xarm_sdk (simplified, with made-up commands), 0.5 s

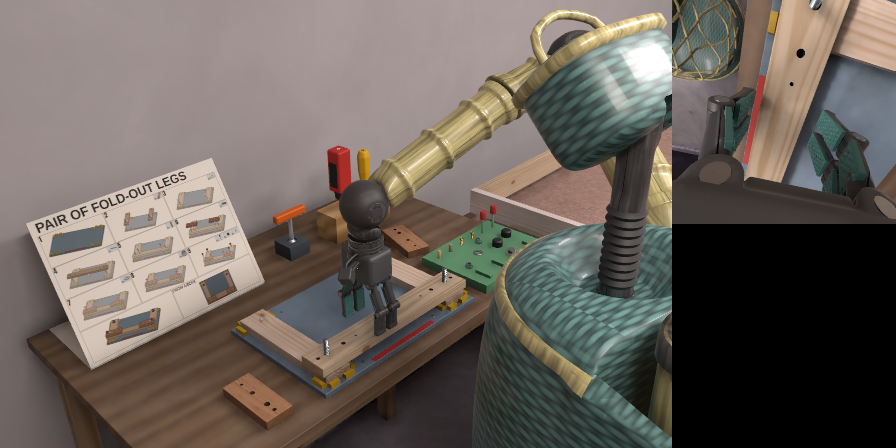R 544 36 79, 0 -1 -100, 98 18 0, 74. Camera -418 644 862, 77 -44 -46, -52 -85 -5
arm.set_servo_cartesian([544.1, 35.9, 78.6, -179.8, 0.5, 100.4])
arm.set_gripper_position(559)

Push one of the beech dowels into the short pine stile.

arm.set_servo_cartesian([592.1, -63.2, 97.2, -179.8, 0.1, 81.1])
arm.set_gripper_position(256)
